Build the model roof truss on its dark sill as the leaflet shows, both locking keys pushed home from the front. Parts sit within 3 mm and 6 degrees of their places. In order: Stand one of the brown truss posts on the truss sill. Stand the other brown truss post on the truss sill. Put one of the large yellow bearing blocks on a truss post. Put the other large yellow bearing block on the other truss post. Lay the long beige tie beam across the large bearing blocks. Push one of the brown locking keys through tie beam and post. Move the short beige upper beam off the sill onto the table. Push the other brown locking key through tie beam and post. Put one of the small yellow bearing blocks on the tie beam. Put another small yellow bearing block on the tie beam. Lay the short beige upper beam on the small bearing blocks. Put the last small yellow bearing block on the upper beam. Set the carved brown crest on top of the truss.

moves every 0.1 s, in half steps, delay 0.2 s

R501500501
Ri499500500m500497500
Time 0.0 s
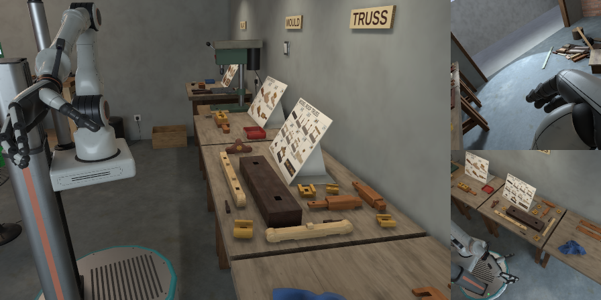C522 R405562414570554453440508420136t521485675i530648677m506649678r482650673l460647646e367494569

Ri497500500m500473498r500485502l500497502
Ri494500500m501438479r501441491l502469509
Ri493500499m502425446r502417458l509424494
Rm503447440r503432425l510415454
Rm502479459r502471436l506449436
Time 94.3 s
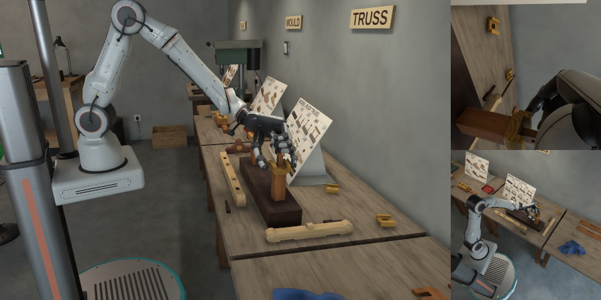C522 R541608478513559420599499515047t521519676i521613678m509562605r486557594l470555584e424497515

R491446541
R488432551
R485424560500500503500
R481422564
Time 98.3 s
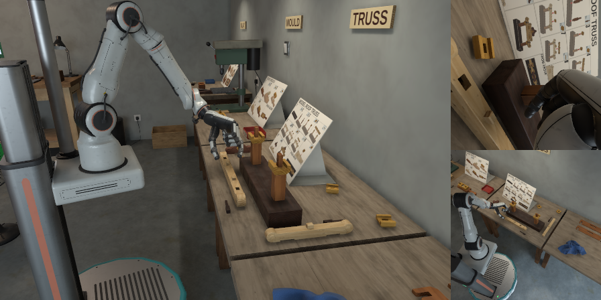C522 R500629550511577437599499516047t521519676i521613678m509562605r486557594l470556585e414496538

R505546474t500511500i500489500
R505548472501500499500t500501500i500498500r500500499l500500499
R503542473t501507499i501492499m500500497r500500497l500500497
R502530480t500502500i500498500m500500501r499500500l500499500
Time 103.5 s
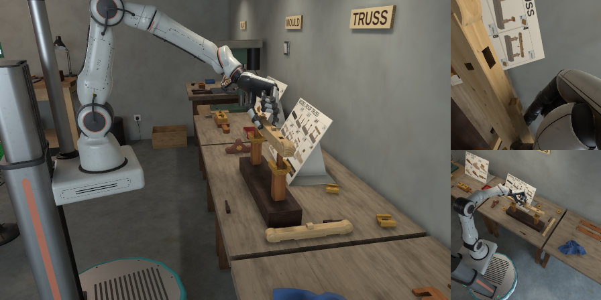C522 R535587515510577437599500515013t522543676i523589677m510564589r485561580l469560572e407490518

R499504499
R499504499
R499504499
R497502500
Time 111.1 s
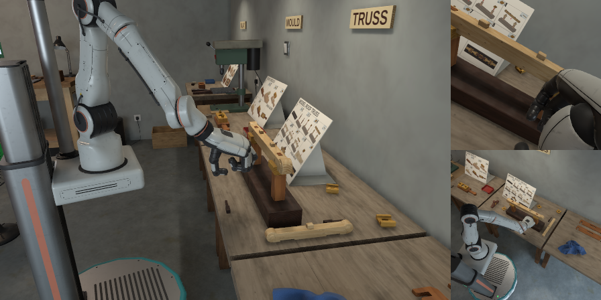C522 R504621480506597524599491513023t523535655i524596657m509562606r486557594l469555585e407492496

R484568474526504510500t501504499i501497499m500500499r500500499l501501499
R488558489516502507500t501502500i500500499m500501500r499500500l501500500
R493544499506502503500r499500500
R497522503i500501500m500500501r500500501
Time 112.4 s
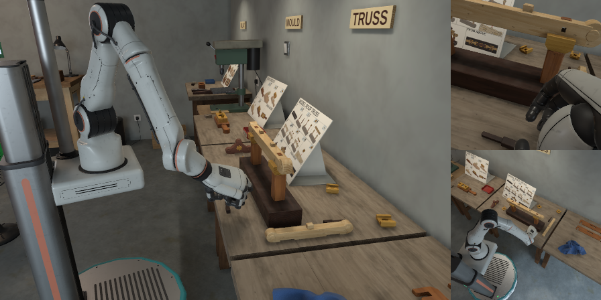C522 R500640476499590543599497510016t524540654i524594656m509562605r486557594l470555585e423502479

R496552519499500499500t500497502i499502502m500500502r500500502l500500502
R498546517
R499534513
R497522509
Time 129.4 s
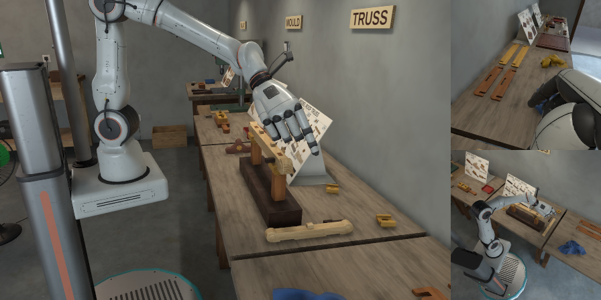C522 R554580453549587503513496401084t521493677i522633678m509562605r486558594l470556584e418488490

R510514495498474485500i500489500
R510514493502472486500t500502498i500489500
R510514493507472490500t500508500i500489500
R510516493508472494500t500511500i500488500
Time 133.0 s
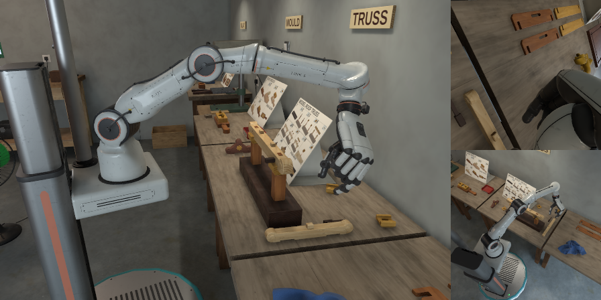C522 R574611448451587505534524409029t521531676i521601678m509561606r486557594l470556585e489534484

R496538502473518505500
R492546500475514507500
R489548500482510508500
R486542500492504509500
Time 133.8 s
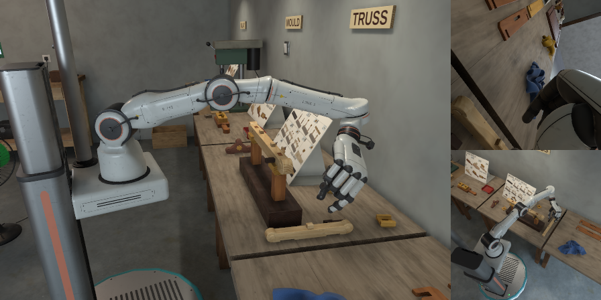C522 R572625447444583491515500401029t521531676i521601678m509561606r486557594l470556585e496552488

Ri500497500
R493508499i500498499l500500499
R487520499t500504500i500494499m500500498r500501499l500500498
R479534499t500503500i500499500m500501500r500501500l501500500
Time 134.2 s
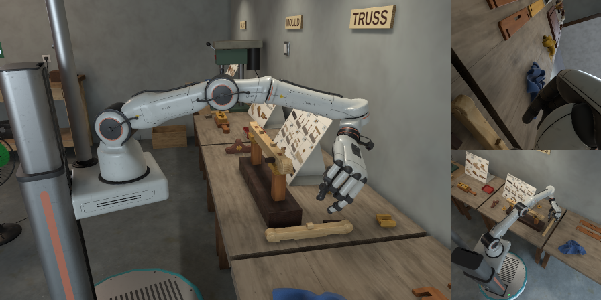C522 R572626447444583491515500401028t521531676i522600678m509561605r486557594l470556585e496552488

R474542498t500501500i500498500l501500500
R470550497497500500500i500501500m500500501r500500501
R469554495t500501500i500498500
R472550498t500506499i500494499m500500497r500500497l500500498
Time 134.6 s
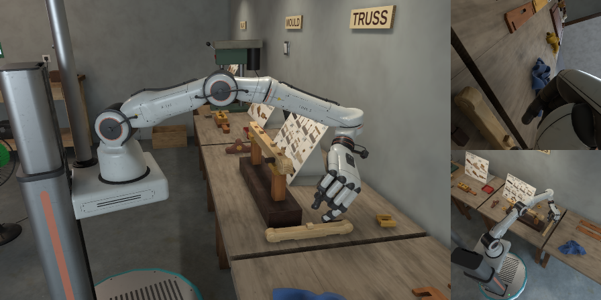C522 R567635446444582491515499401025t522533676i522598678m509562605r486557594l470556584e495548488

R476542497t501511498i501489498m500500495r500500496l501500496
R481530496t499499500i499502500m500500501r500500501l500500501
R486522498t499495501i499506501
R492510500
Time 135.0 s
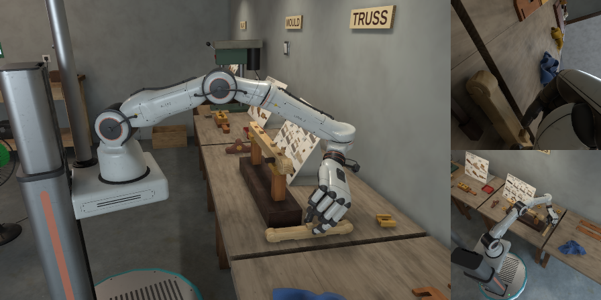C522 R562645446444582490515499401015t522541675i522591677m509561602r486557591l470556582e495547488

Rt500498501
hold
hold
Rt500503500i499499500
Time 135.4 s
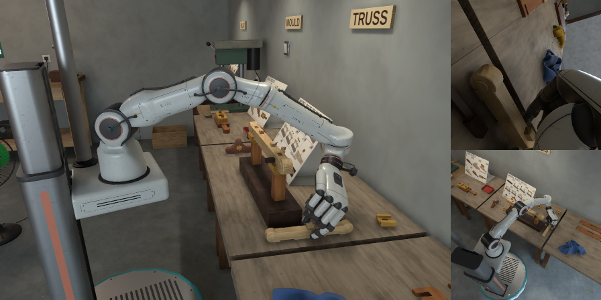C522 R561647446444582490515499401024t521534677i522598678m509562605r486557594l470556585e495547488

Rt500508500i500494500
Rt500513500i500489500
Rt500512500i501488500
Rt500502499i500498499
Rt501507497i501493497m500500498r500500498l500500498
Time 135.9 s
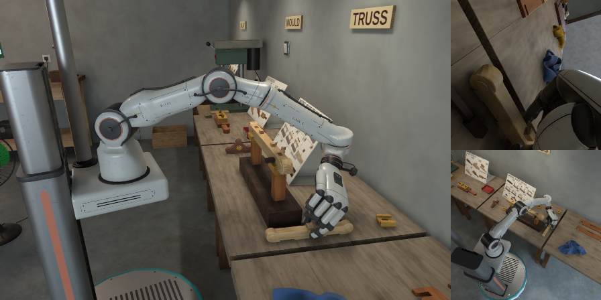C522 R561647446444582490515499401010t521544677i522590678m509561605r486557594l470556585e495547488

Rt501514495i502486495m500500495r500500496l501500496
Rt502519494i503482495r500500496l501501496
Rm500500495r500500496l501501496
Rm500500496r500500496l501501496
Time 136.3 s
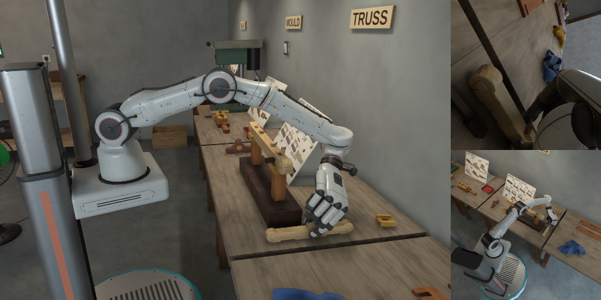C522 R561647446444582490515499401008t522546676i522588677m509562602r486557591l470556582e495547488

Rm500500496r500500496
Rm500500496r499501496l500501497
Rm500500496r499501496l500501497
Rm500500496r500501496l500501497
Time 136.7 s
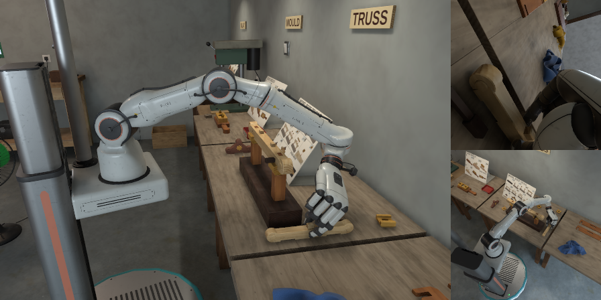C522 R561647446444582490515499401007t522546676i523588678m509562596r486557586l470557577e495547488

R498482493501500499500m500500496r500501496l500501497
R497462486
R495434476501498496500m500501497r499502498l500501498
R491416472500494494500
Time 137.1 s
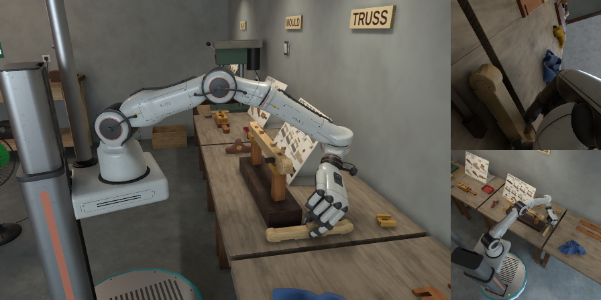C522 R561645445444582490516499401007t522546676i523588678m509562591r486558581l469559573e494544487

R486402474500492494500
R482394478500490494500m500501500r500502499
R476392488500488494500
R470392500498484493500
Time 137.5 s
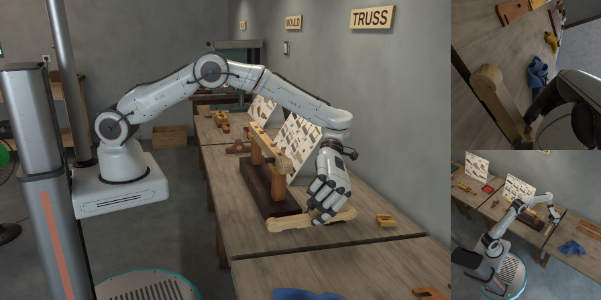C522 R559627439448585488520499402008t522546676i523588678m509563589r486560580l469559572e485528485

R464396513498482493500
R458398524498480496500
R452408537498480496500
R446418549498478496500
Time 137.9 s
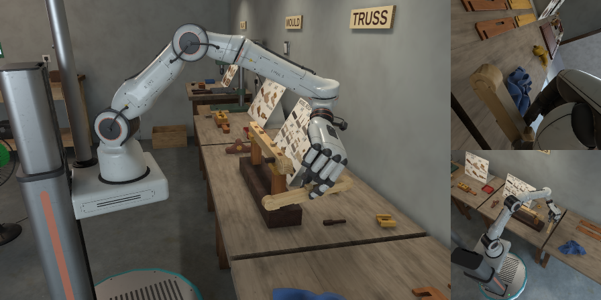C522 R553605439455587482532497405008t522547676i523588678m509564589r486561579l469559572e468508487

R438428560497476497500
R433440566499476499500
R427452572500474497500
R425466575500474497500
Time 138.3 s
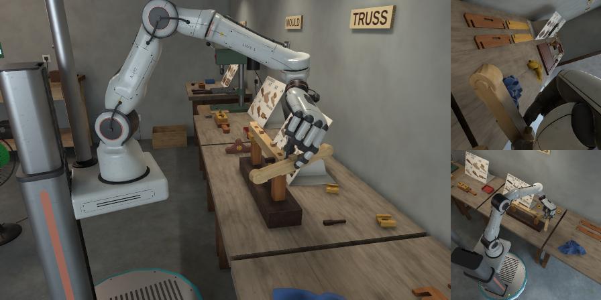C522 R544590448461588474546494412008t522547676i523588678m509564589r486561579l469559572e452497491

R423482576499474499500
R422494578500474500500
R422510578501476499500
R423522576501476499500
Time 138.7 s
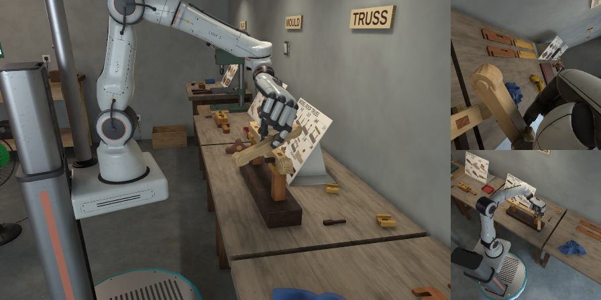C522 R526582465472589464565490425008t522547676i523588678m509564589r486561579l469559572e421488493

R426536576501474501500
R433546574501472501500
R447556574500472500500
R457564578499470501500
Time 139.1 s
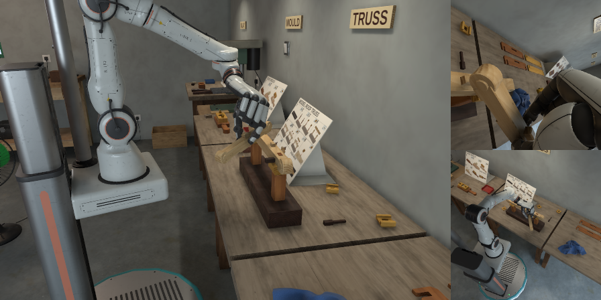C522 R510588482481589458579488440008t522547676i523588678m509564589r486561579l469559572e406488488

R472570580499468504500
R483572580499466504500
R490574581497466506500
R494574582496464507500
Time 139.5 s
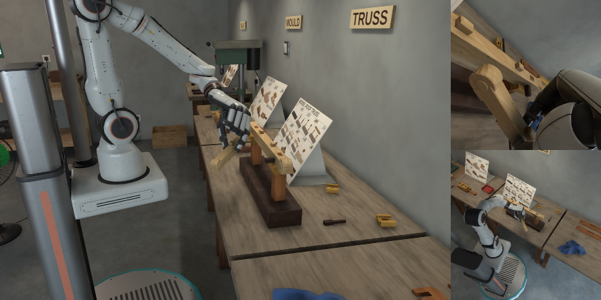C522 R503602498492587452591486461008t522547676i523588678m509564589r486561579l469559572e409488489

R497574582496464507500
R494576579496466507500
R491578577497468509500
R490582573497468509500
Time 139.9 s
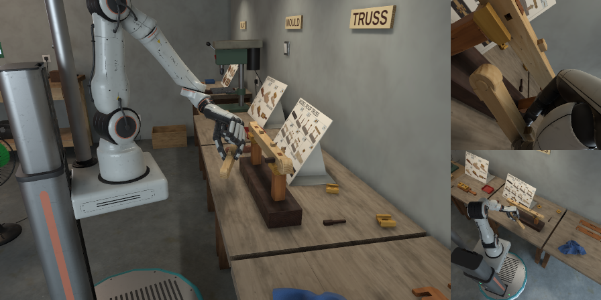C522 R502617515502584446599489487008t522547676i523588678m509564589r486561579l469559572e420489501

R487580561497472509500
R485578551499476507500t503517495i502483494
R490562534500484506500
R494548519502492504500
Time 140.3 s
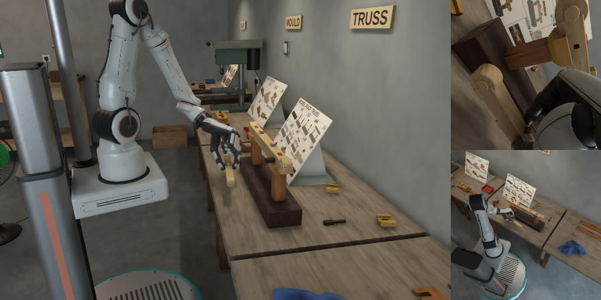C522 R499634529510582443599495509008t522547676i523588678m509564589r486561579l469559572e429493517

R499528507503496503500
R499510501
hold
hold
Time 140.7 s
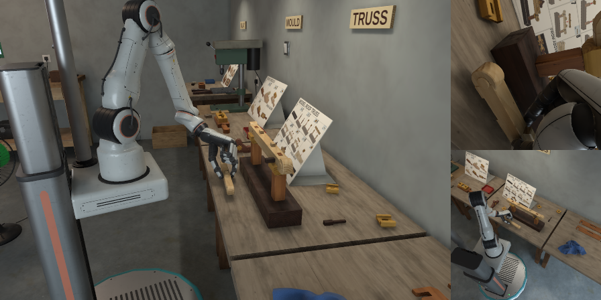C522 R498643533511581443599497515008t523546676i522588677m510564589r486561579l469559572e433496522

hold
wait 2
R501498496t501517495
hold
hold
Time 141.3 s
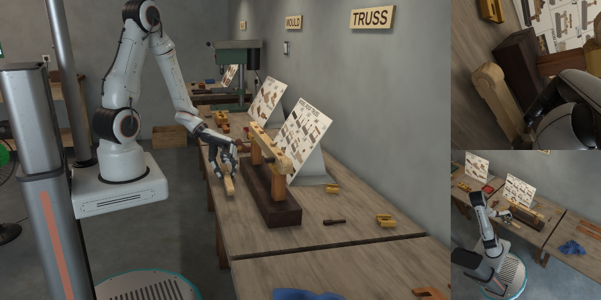C522 R498643533511582444599497515008t523546676i522588677m510564589r486561579l469559572e432496522

R500500500
hold
hold
R501504499
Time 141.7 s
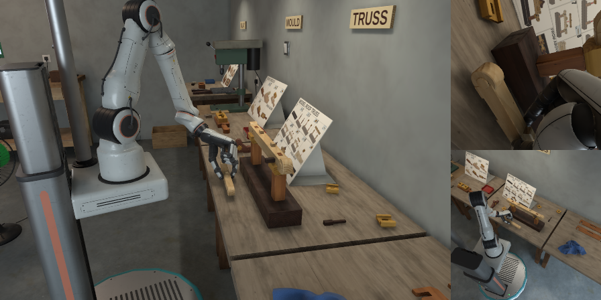C522 R498643533511582444599497515008t523546676i522588677m510564589r486561579l469559572e433496522

R501512499500500503500
R501514499499500504500
R501512499500500503500
R499510499500500503500t500517495
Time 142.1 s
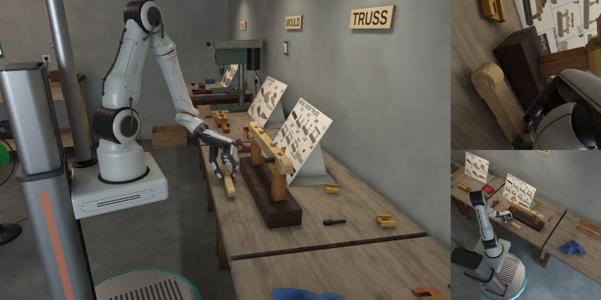C522 R498645533510582443599499515008t523546676i522588677m510564589r486561579l469559572e434497524

R499506499
hold
hold
Rt500510497i501490497
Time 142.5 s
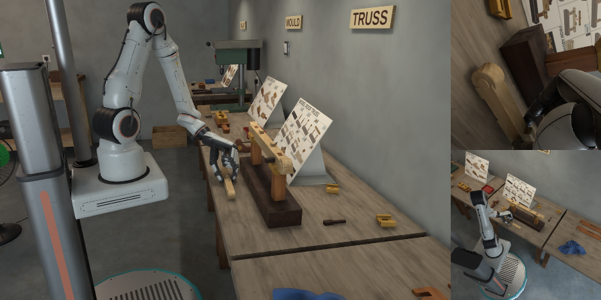C522 R498647533509582443599500515008t522546676i522588677m510564589r486561579l469559572e435498525

Rt500502500i500498500
Rt500499500i500501500
Rt500499500i500501500
Rt500498500i500502500
Rt500498500i500502500
Rt500491500i500508500m500498504r500498503l501498503
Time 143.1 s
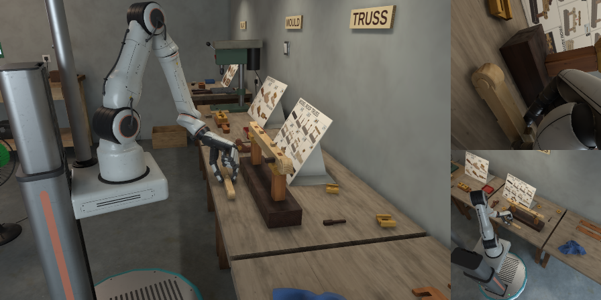C522 R498647533509582443599500515012t522544676i522590678m510564589r486561579l469559572e435498525

Rt500491500m500497506r500498505l500498505
Ri500506500m499499510r500496506l501496506
Rm499500509r500498508l501498507
Rm500500505r500500506l501500505
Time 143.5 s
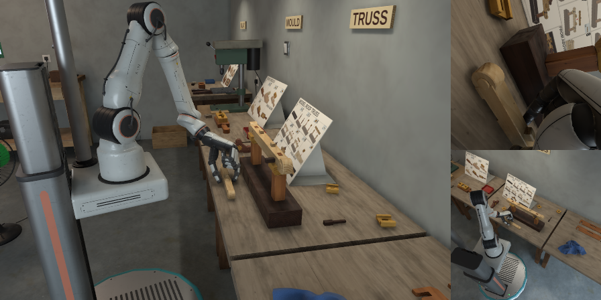C522 R498647533509582443599500515024t522535676i522598678m509561596r486558584l469556577e435498525

Rm500500503r500500506l500501504
Rm500500503r500500503l500500503
Rm500500503r500500503
R500492500m500501503r500500502
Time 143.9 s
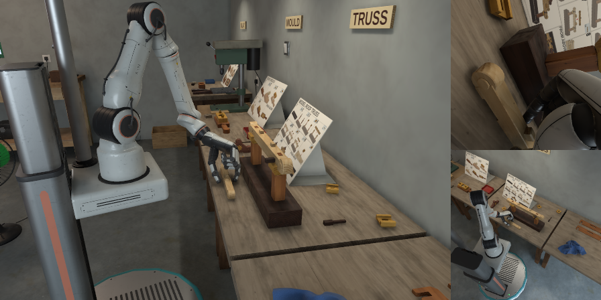C522 R498647533509582443599500515025t522534676i522599678m509561602r486557592l469556583e435498525

R499476507500498503500i499500500l501500501
R498456517
R496434521
R496422521
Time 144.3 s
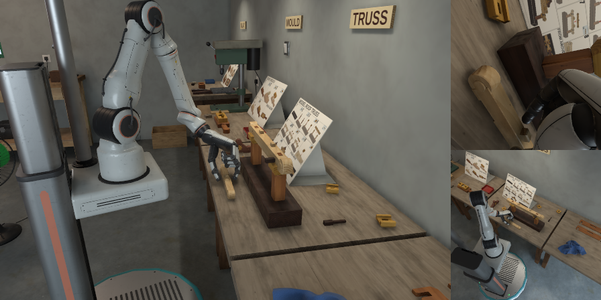C522 R498642535508582443599501516026t522534676i521600678m509562605r486557594l470556584e432496521

R498418520
R498430514
R498444511500502500500
R499464507
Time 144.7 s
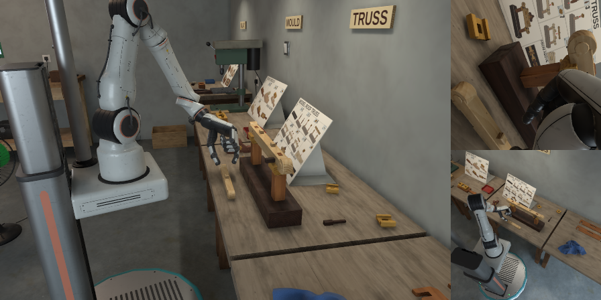C522 R498626540509582444599501517026t522534676i521600678m509562605r486557594l470556585e424491510

R500482503499502499500
hold
hold
hold
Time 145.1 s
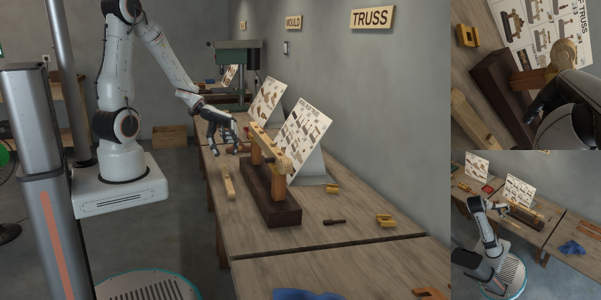C522 R497621541509582443599500515026t522534676i521600678m509562605r486557594l470556585e422490508

Rt500496501i500505501
Rt499483503i499518503
Rt500470503i500530502
Rt500459498i500539497
Rt501469496i501529495
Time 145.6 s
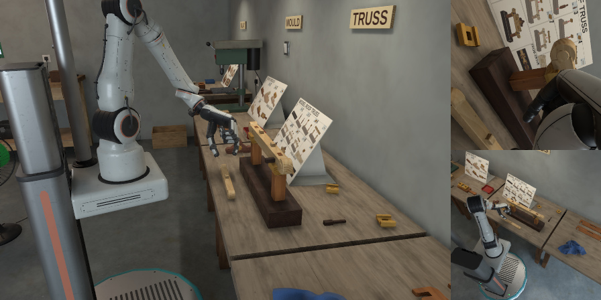C522 R497621541509582443599500515044t521523679i521613680m509562605r486557594l470556585e422490508

Rt500482496
hold
Ri500501500
hold
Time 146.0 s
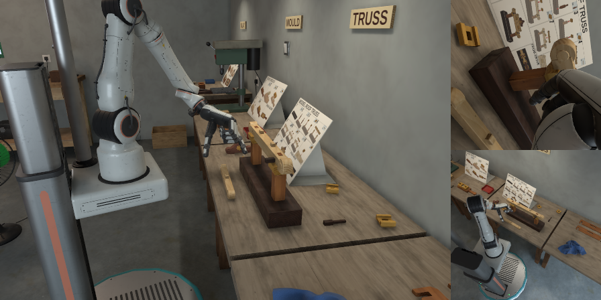C522 R497621541509582443599500515098t522486675i521648676m509562605r486557594l470556585e422490508

hold
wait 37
R501496499t500503501i500497501
R500478506t500511502i500487502
R498456511t500516502i500482502
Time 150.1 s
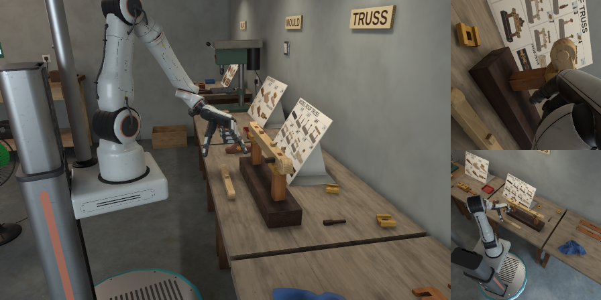C522 R497621541509582443599500515098t521485675i521648676m509562605r486557594l470556585e422490508

R500430514t500513500i500486500
R503414511500504500500t500509500i500489500
R510400504503506500500t500509500i500489500
R517394497504508498500t500512500i500487500
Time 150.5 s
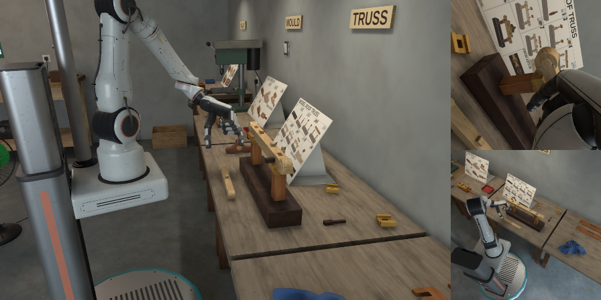C522 R497608543508582444599500514071t521502677i522627678m509562605r486557594l470556585e417488501

R522394485503512497500i500488498
R526398478503516497500t500509500i500488489
R534402469504518496500t500508498i501488480
R543404460507522493500t500509492i502490482
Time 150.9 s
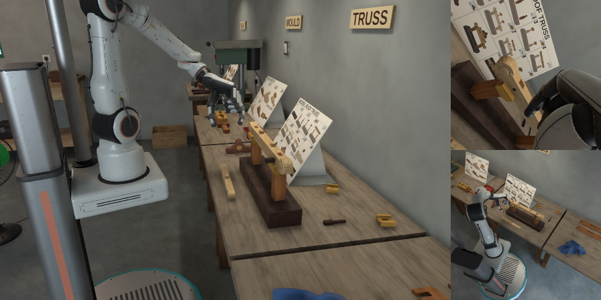C522 R502586541505584446600498507050t522515677i522609674m509562605r486557594l470556585e412488492

R548414452508526491500t500510485i502491491
R553418443510530490500i501496498
R557434436510530490500t500505490i500497500
R560446433508532488500t502508491
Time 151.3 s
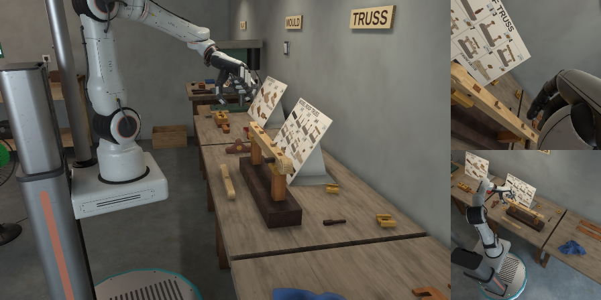C522 R511566532501588453599493487031t522528663i524597657m509562605r486557594l470556585e409488488

R563458430509534487500t501504494
R563468430509534487500t501503497
R563478427509534487500t500502499
R563488427509534487500
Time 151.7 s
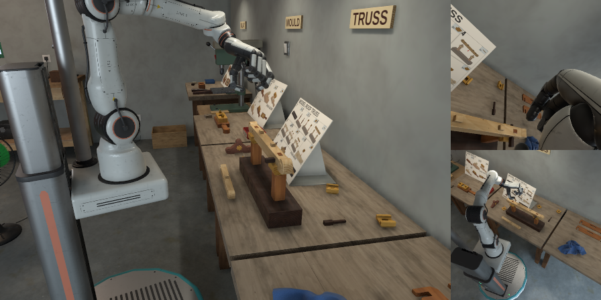C522 R524557518497592461592488463025t523533655i524596657m509562605r486557594l470556585e411488491

R561500429509532487500i500499499
R561510429509532487500t501503499i501497499m500500499r500500499l500500499
R560518427511532485500t501502500i500499500m500500501l500499500
R561526426511534485500t500503499i500498499m500500499l500500499
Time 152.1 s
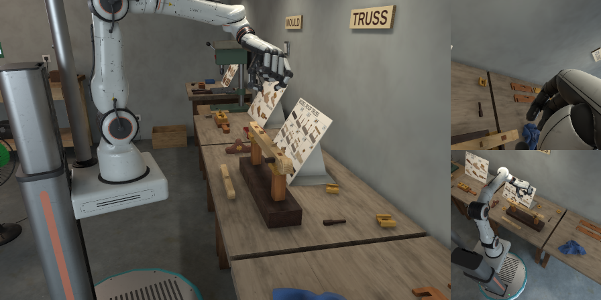C522 R537557504495596471579486440022t523536654i524595656m509562605r486557594l470556584e418488494

R558538429511534488500t500501500i499501500m500500501l500500501
R560548427511534488500i500501500r500500501
R557556430509530487500
R554564433509530487500
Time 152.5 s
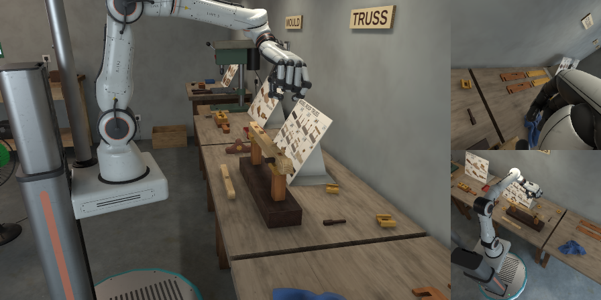C522 R549563491496598480562487423019t524538654i524595656m509562605r486557593l470555584e427489496

R552572436509530487500
R549580439508528488500
R542584446507524490500
R538590451507522490500
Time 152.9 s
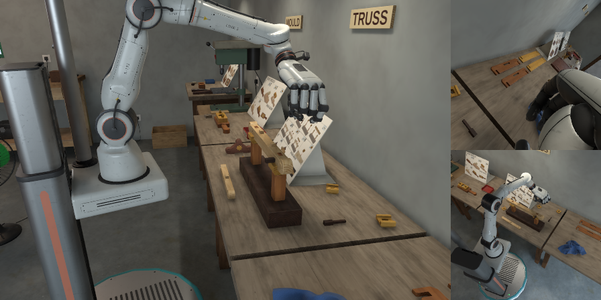C522 R562579476501599490540490409019t524538654i524595656m509562606r486557594l469555585e444494496

R534592455507520490500
R528596458505518491500
R523600464505516491500
R520602470503514491500
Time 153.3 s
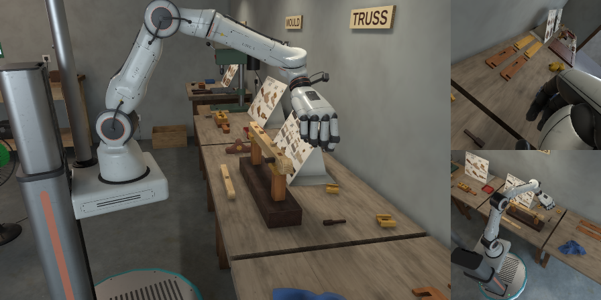C522 R571599466505600495525494403019t524538654i524595656m509562606r486557594l469555585e457501494

R516602474501512493500
R513604480503510494500
R508596486501508496500
R504588490501506496500
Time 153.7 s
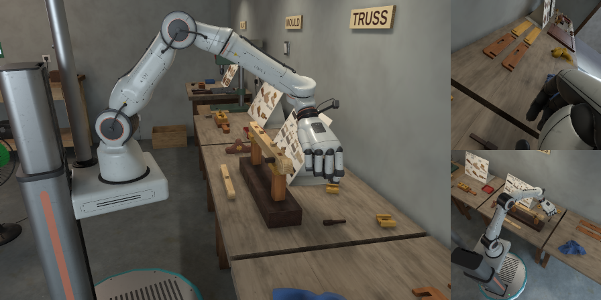C522 R575621460508600497516496401019t524538654i524595656m509562606r486557594l469555585e469509492

R503568494
R500550497
R499522501
R499506501
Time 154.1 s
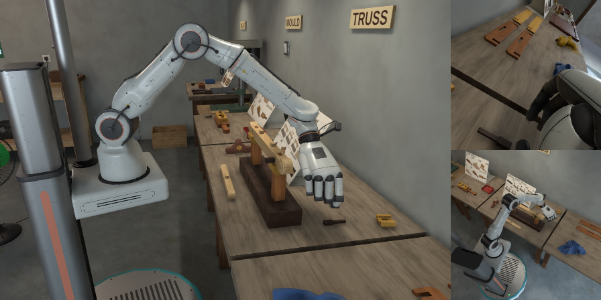C522 R577636459510599497513496401019t524538654i524595656m509562606r486557594l469555585e476516492

R497498500
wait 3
R496498502
hold
hold
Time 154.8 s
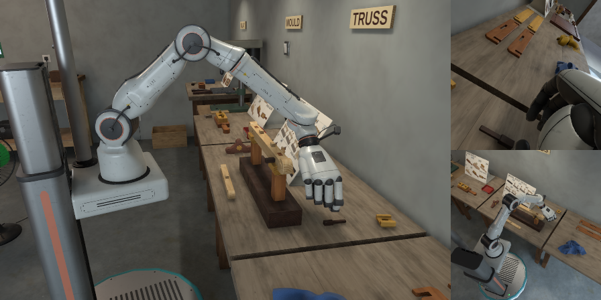C522 R576637459510599497513496401019t524538654i524595656m509562606r486557594l469555585e476516492

hold
R499512501
R500528500t500503499i500497499m500500498r500500498l501500498
R501544499t500502500i500498500m499500500r500500499l501500500
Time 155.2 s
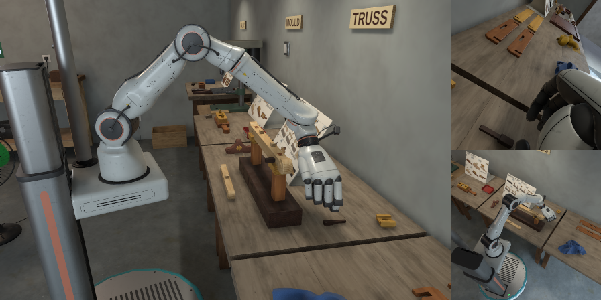C522 R576637459510599497513496401019t524538654i524595656m509562606r486557594l469555585e476516492

R504550498499500501500t500502500i500498500m500500499l500500499
R503552500t501506498i501494498m500500497r500500497l500501497
R503548500t500499500i500499500m500500501r500500501l500500501
R500534500t501503499i501496499m500500499r500500499l501500499
